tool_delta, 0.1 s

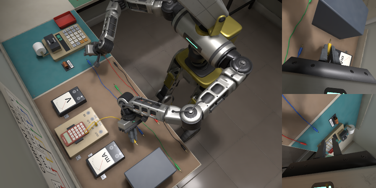R -290 1029 793, -61 73 31, -79 -52 -34, 21. L -23 1048 306, 16 79 -59, -68 -35 -64, 11. Base. Camera 1182, 1 89 46, 100 -1 0

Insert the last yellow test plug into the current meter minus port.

R504493507508495484500 L501503491493495484489 B500500500
